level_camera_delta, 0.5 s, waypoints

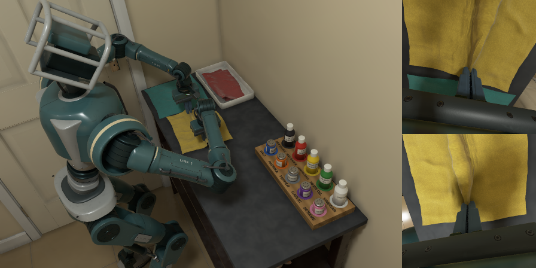R -100 1068 1096, -11 96 25, 92 0 39, 2. L -171 1067 1273, 0 100 1, -92 0 -40, 2. Base. Camera 1897, -8 69 72, 99 11 0

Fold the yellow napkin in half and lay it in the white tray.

R502444502500500499499 L499443500499500500499 B500500500
